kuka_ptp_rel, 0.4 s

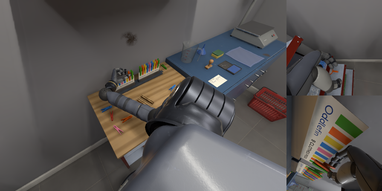R joints 15 18 -8 80 -69 -82 1, 497 -523 134, -40 -91 -6, 91 -41 4, 13, tips 16 29 125, 24 57 126, 7 59 126, -10 43 56, -22 42 51. L joints 53 67 -55 111 48 -71 53, 551 350 211, 0 0 -100, -98 -19 0, 36, tips 15 -21 124, 24 -72 125, 6 -73 125, -10 -40 66, -21 -39 60. Torso joints 809. Base. Head -58 52. Camera 90 -64 664, 33 -53 -79, -85 -53 0

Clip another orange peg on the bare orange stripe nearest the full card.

R: PTP_REL {A1 -0.14, A2 0.07, A3 0.08, A4 0.33, A5 0.08, A6 -0.02, A7 -0.20}
R: GRIP(15.8)
R: SET_thumb({thumb_x -1.7, thumb_y -13.1, thumb_z 2.5})
R: SET_index({index_x 1.4, index_y 8.6, index_z 2.1})
R: SET_middle({middle_x 0.4, middle_y 5.7, middle_z 2.1})
R: SET_little({little_x -0.3, little_y 0.1, little_z -1.2})
L: GRIP(36.2)
